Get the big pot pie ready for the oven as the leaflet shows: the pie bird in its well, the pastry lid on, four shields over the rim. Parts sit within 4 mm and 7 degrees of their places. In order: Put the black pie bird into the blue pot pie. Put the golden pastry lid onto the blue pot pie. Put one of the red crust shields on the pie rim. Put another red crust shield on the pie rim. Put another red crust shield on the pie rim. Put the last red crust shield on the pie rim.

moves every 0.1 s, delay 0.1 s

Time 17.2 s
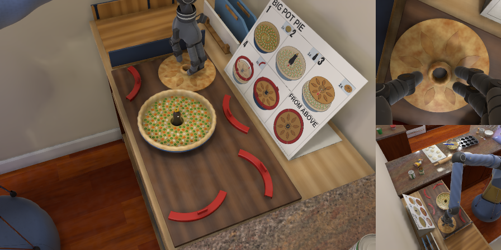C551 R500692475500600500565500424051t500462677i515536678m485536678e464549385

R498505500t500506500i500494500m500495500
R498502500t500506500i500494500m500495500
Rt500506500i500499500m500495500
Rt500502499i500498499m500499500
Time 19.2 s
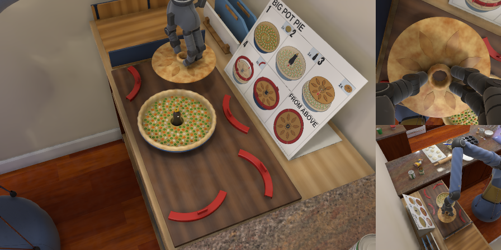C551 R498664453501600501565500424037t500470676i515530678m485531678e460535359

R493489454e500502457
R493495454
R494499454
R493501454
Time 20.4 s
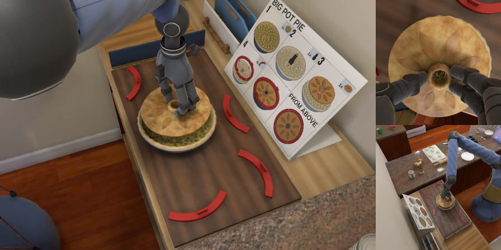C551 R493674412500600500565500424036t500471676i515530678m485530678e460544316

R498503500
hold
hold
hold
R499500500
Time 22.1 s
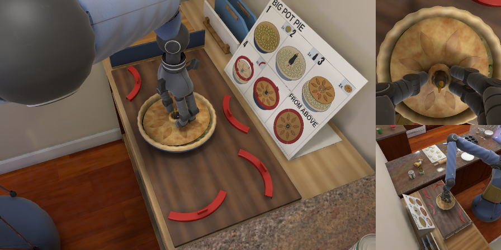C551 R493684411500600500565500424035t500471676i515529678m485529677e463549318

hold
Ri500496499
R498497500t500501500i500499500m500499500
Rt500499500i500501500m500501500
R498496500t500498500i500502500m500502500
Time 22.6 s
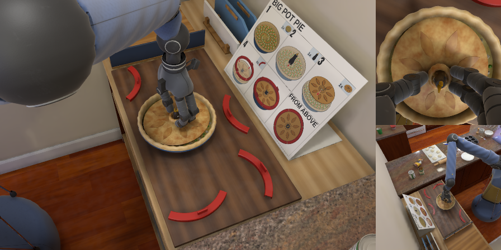C551 R493684411500600500565500424036t500471677i515529678m485530678e463549318

Rt500496500i500503500m500504500
R499494500t500495500i500504500m500505500
R499490499t500489500i500509500m500510500
R499485499m500506500
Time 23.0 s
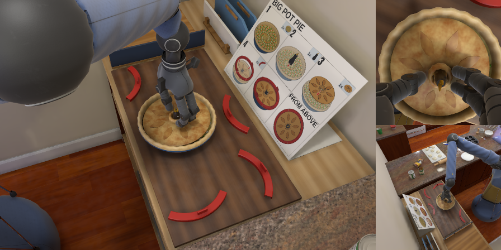C551 R493683411500600500565500424045t500466677i515533679m485534678e463548318

R498480499m500504500e497497496
R498478500e497496497
R498481500e497496498
R499486500e498497500
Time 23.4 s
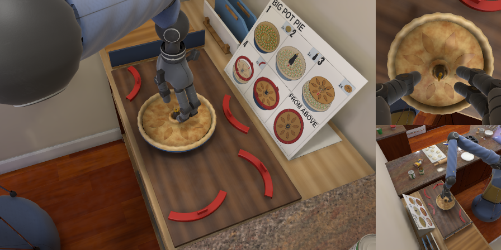C551 R493675411500600500565500424059t500458677i515540679m485539678e461546315

R499492500
hold
R498498500
hold
R498497500t500505499i500495499m500496500
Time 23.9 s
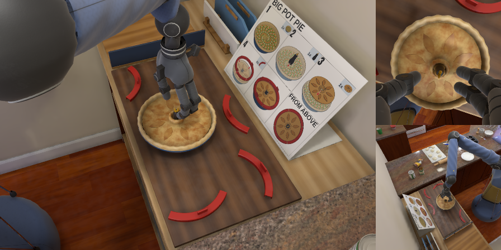C551 R493673411500600500565500424059t500458677i515540679m485539678e460544315

R499493499t500513499i500487499m500488500
R499488497t500512500
R501489489500501500500t500511500i500489500m500489500
R504492480500502500500t500505499i500496499m500496499
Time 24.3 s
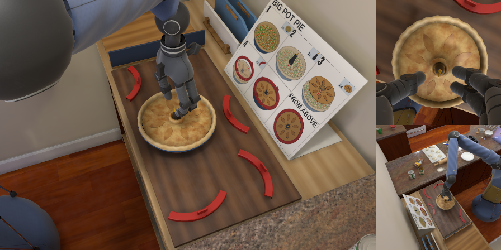C551 R493671411500600500565500424040t500468676i515531678m485531678e459544314

R508496467500503500500t500502500i500498500m500498500
R511497458500504499500t500504499i500497500m500497500
R511498454500504499500t500512497i500491498m500491498
R511498454499505500500t500501500i500499500m500499500e488503471
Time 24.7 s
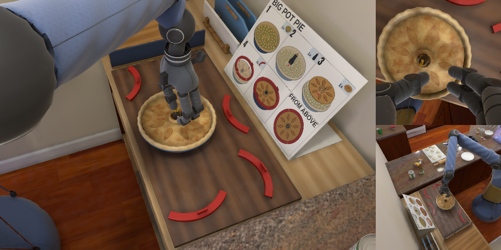C551 R497669399500600501562501421029t500474676i515526678m485526678e457548302

R512498453499506500500i500501501m500501501e480479483
R513497449498507499500t500494502e477475483
R513498446499507499500e479490476
R514500445500507500500
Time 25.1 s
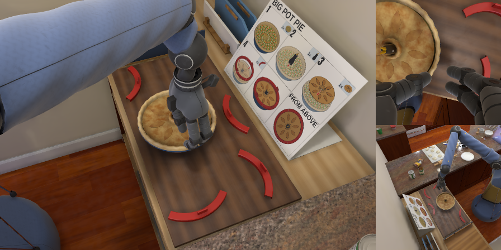C551 R503669379500600500555500417026t500476676i515524678m485524678e449544290

R514507446500507500500
R513515447499506500500
R512522452498505499500
R510525459499504499500
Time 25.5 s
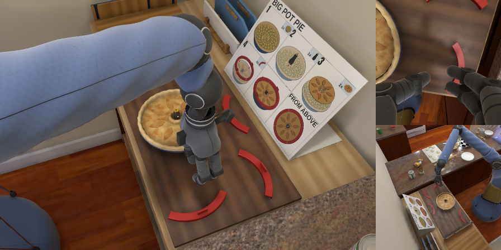C551 R510674354500600501546501411027t500475676i515524678m485524678e441545277

R507521469
R504514480499501499500
R501506490499501499500
R499501497
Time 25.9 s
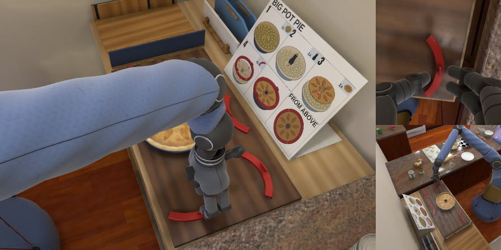C551 R513682343500600500544500410027t500475676i515524678m485524678e440546275

hold
hold
R498504500t500501500i500498500m500498500
R497510500t500504500i500495500m500495500
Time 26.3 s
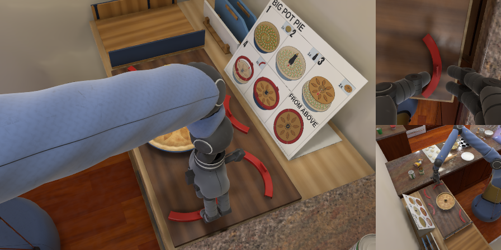C551 R513683342500600500543500410026t500475676i515524678m485524678e440547275

R496515500500501500500i500495500m500495500
R496516500t500504500i500495500m500495500
R496516501t500504500i500495500m500495500
R497513501t500504500i500495500m500495500
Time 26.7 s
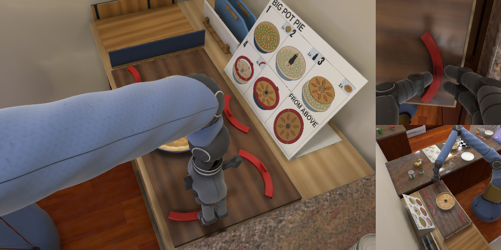C551 R512691342500600500542500409016t500480676i515518678m485518678e442551275

R498508500t500504500i500495500m500495500
R498504499t500504500i500495500m500495500
Rt500504500i500494500m500495500
Rt500504500i500494500m500494500
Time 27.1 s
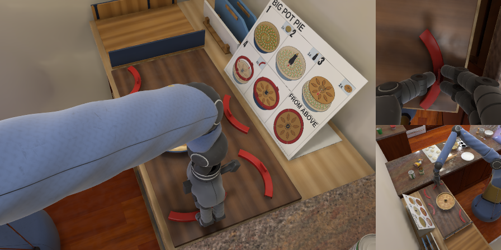C551 R512694342500600500542500409006t500484676i515513678m485513678e443552275

Rt500504501i500495500m500494500
R499498500t500501500i500499499m500499499
Rt500503498i500497498m500498498
Rt500506496i500495497m500496497
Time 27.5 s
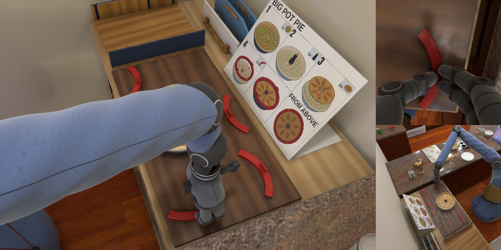C551 R512694342500600500542500409001t500486677i515510678m485510678e443552275

R499497500t500507496i500494497m500494497
R499492501
R498485502i500495498m500495498
R497474509
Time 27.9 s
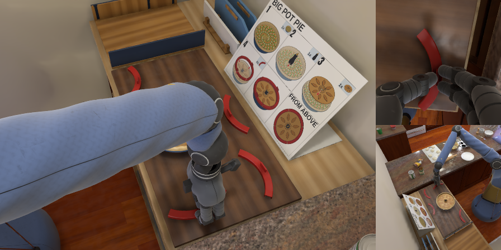C551 R512692343500600500542500409000t500487676i515509677m485509677e443552275

R496464518500501500500
R495460530
R494464539500502501500
R494474547500502500500
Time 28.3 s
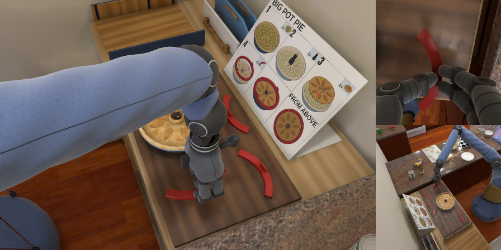C551 R510676354501600500541500409000t500487676i515509678m485509677e442546278

R494485550500502500500
R493494545
R494497537500502501500
R495498526
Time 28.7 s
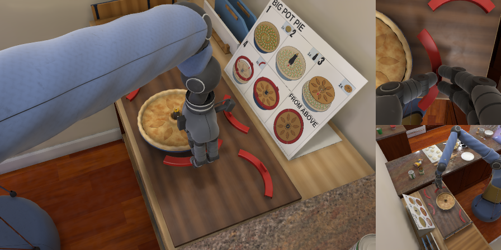C551 R508673371500600499539499408000t500487676i515509678m485509677e448548285

R496498516
R497498507
hold
hold
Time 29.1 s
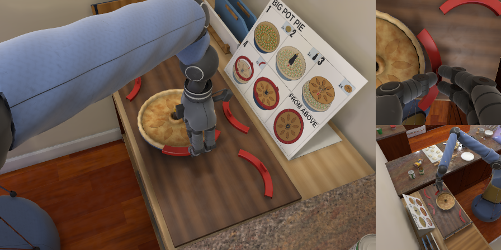C551 R508673377500600499538499407000t500487676i515509678m485509677e451548291

hold
R498498502501500499500
R497499505
R495501509
R494503512500501499500
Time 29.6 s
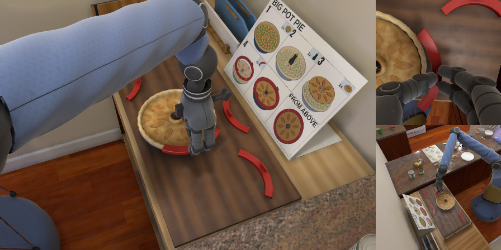C551 R507673378501600500538500407000t500487676i515509678m485509677e452549291

R493505513500501498500
R494506512e507510502
R494508508501501499500
R496508505
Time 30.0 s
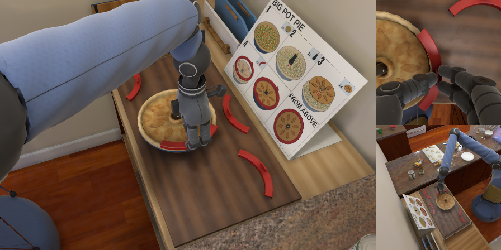C551 R505675383502600500537499407000t500487676i515509678m485509677e454550293

R497507502
R498505501
R499503500
R499502500
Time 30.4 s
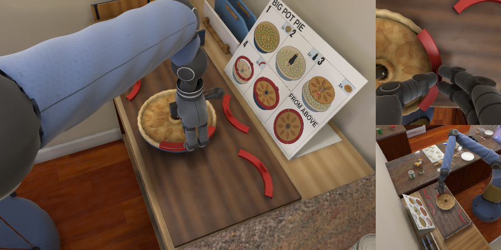C551 R504679384503600501536500407000t500487676i515509678m485509677e455553293

hold
R498500500
hold
hold
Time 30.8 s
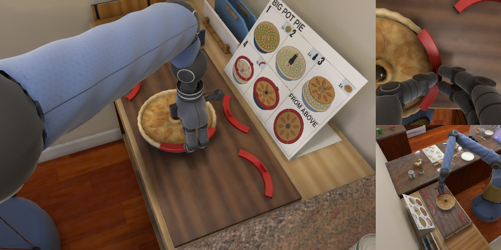C551 R505680384503600501536500407000t500487676i515509678m485509677e455553293

R499498500
hold
Rt500505498i500496499m500496499
Rt500502500i500499500m500499500
R499497500t500499500i500501500m500501500
Rt500498500i500502500m500502500
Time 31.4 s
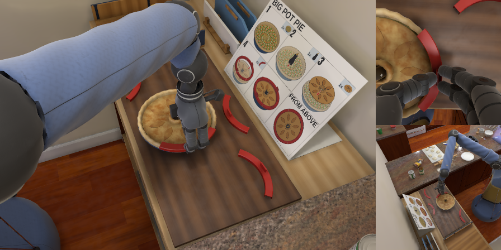C551 R505680384503600501536500407001t500486676i515510678m485510678e456553293

R498495500t500497499i500503499m500503499
R499486500500503500500t500496500i500504500m500504500
R500477502500507500500t500493500i500510500m500510500
R502479504499512501500
